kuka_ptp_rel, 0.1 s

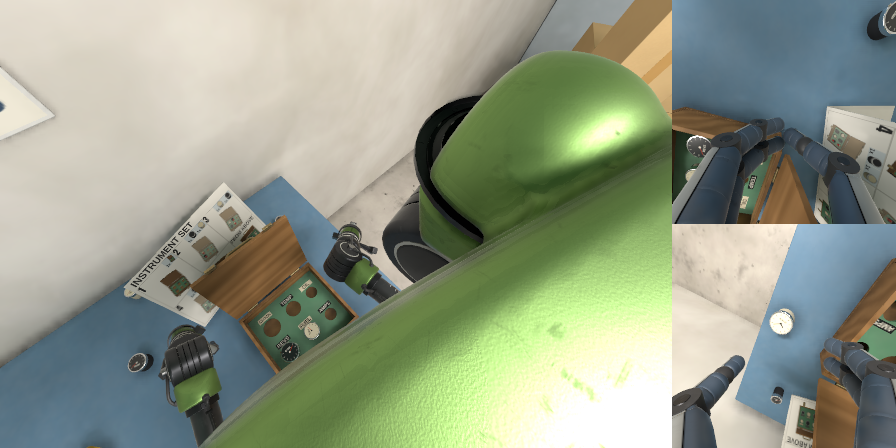R joints -8 -38 130 -51 -70 -102, 298 -299 214, 19 -17 -97, -47 85 -24, 86, tips 0 -52 145, 12 51 147, -12 51 147. L joints -16 -27 124 -23 -61 -148, 357 190 189, 3 5 -100, 98 21 4, 0, tips 0 8 146, 12 -8 147, -12 -6 147. Torso joints 816. Base. Head -43 62. Camera 77 -45 1003, 34 -32 -88, -69 -73 0

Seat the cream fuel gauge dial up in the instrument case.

R: GRIP(86.1)
L: PTP_REL {A1 -5.77, A2 -0.21, A3 0.18, A4 -1.37, A5 -0.74, A6 2.46}
L: SET_thumb({thumb_x 0.0, thumb_y -4.9, thumb_z -3.5})
L: SET_index({index_x 0.0, index_y 3.2, index_z -2.4})
L: SET_middle({middle_x 0.0, middle_y 5.0, middle_z -2.4})
